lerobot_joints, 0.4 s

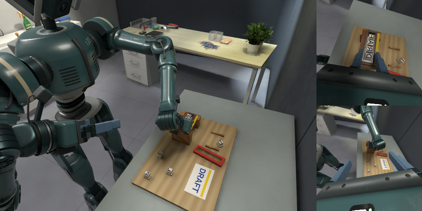R joints 29 38 13 120 -73 98 -51, 383 -206 343, 18 88 -44, 93 -1 37, 110. L joints 91 0 -120 69 -97 107 157, 493 128 104, 1 74 -68, 100 -1 0, 34. Torso joints 488. Base. Camera 691 -448 675, -38 69 -61, 89 46 -4
{"right_j1.pos": 29.3, "right_j2.pos": 38.4, "right_j3.pos": 12.6, "right_j4.pos": 120.1, "right_j5.pos": -73.1, "right_j6.pos": 98.4, "right_j7.pos": -50.8, "right_grip.pos": 100, "left_j1.pos": 90.8, "left_j2.pos": -0.1, "left_j3.pos": -119.5, "left_j4.pos": 68.5, "left_j5.pos": -96.8, "left_j6.pos": 106.5, "left_j7.pos": 156.5, "left_grip.pos": 31, "t1.pos": 487.8, "forward.pos": 0.0, "left.pos": 0.0, "turn_left.pos": 0.0}

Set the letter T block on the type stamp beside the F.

{"right_j1.pos": 29.3, "right_j2.pos": 38.4, "right_j3.pos": 12.6, "right_j4.pos": 120.0, "right_j5.pos": -73.1, "right_j6.pos": 98.4, "right_j7.pos": -50.8, "right_grip.pos": 100, "left_j1.pos": 93.7, "left_j2.pos": 0.2, "left_j3.pos": -119.0, "left_j4.pos": 69.3, "left_j5.pos": -97.4, "left_j6.pos": 107.0, "left_j7.pos": 152.8, "left_grip.pos": 31, "t1.pos": 487.8, "forward.pos": -0.1, "left.pos": -0.1, "turn_left.pos": 0.0}
